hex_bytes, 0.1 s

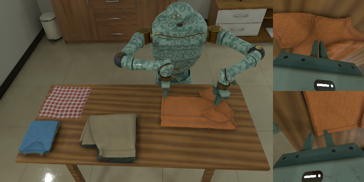R 115 1024 995, 0 100 -7, -7 -7 -100, 36. L 420 1037 907, -13 98 -12, 17 -10 -98, 6. Base. Camera 1827, -5 70 71, 100 7 0

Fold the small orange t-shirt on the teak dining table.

800800800800800800AB48157AA79880083A7C3EDD800800800
